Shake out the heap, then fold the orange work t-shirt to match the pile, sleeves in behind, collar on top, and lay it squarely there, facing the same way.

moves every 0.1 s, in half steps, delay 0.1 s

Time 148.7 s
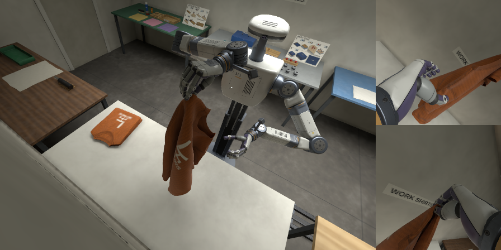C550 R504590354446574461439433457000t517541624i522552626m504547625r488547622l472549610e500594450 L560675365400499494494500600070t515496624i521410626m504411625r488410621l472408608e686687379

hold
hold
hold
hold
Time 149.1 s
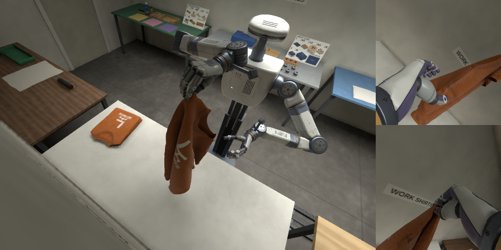C550 R504590354446574461439433457000t517541624i522552626m504547625r488547622l472549610e500594450 L560675365400499494494500600070t515496624i521410626m504411625r488410621l472408608e686687379

hold
hold
hold
hold
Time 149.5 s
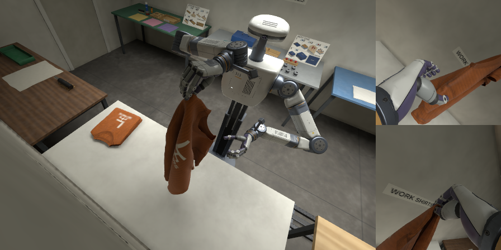C550 R504590354446574461439433457000t517541624i522552626m504547625r488547622l472549610e500594450 L560675365400499494494500600070t515496624i521410626m504411625r488410621l472408608e686687379

hold
hold
hold
hold
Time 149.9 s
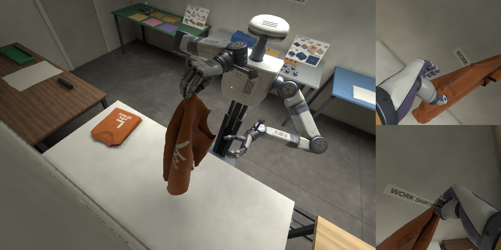C550 R504590354446574461439433457000t517541624i522552626m504547625r488547622l472549610e500594450 L560675365400499494494500600070t515496624i521410626m504411625r488410621l472408608e686687379

hold
hold
hold
hold
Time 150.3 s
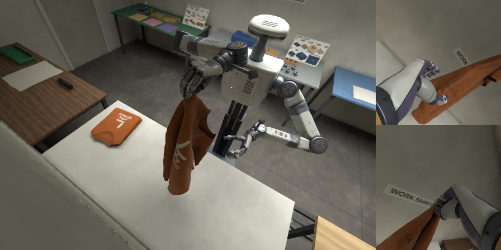C550 R504590354446574461439433457000t517541624i522552626m504547625r488547622l472549610e500594450 L560675365400499494494500600070t515496624i521410626m504411625r488410621l472408608e686687379

hold
hold
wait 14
L489500492500506500500
L476500483500512500500
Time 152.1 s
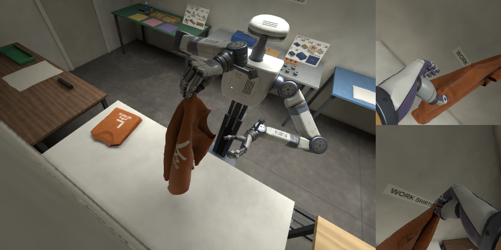C550 R504590354446574461439433457000t517541624i522552626m504547625r488547622l472549610e500594450 L560675365400499494494500600070t515496624i521410626m504411625r488410621l472408608e686687379

L464500475500516500500
L457500476502518499500
L453500476499520498500
L450498480499522498500
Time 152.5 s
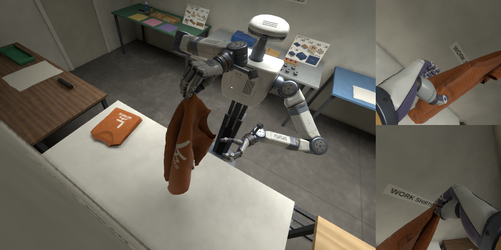C550 R504590354446574461439433457000t517541624i522552626m504547625r488547622l472549610e500594450 L553675361400499505505500600070t515496624i521410626m504411625r488410621l472408608e683686376

L448500485500520500500
L447500492500516500500
L446500499500510500500
L446500504
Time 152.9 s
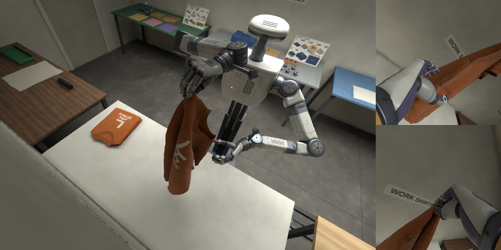C550 R505590354446574461439433457000t517541624i522552626m504547625r488547622l472549610e500594450 L543675359402499518518500598070t515496624i521410626m504411625r488410621l472408608e676685372

L447502510
L450500511
L458500514
L466500512
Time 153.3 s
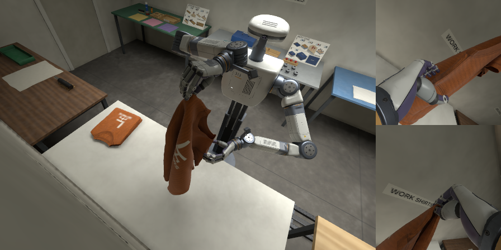C550 R504590354446574461439433457000t517541624i522552626m504547625r488547622l472549610e500594450 L533675360402500519519500598070t515496624i521410626m504411625r488410621l472408608e666687370

L480500510
L493500503
hold
hold
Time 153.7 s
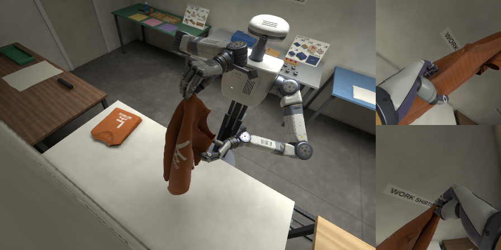C550 R504590354446574461439433457000t517541624i522552626m504547625r488547622l472549610e500594450 L529675361402500519519500598070t515496624i521410626m504411625r488410621l472408608e661688369

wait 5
L498500501t500495500i500504500m500505500r500506500l500508501
L496500502
L495500503t500495500i500504500m500505500r500505500l500506500
L495500503t500496500i500504500m500505500r500505500l500505500
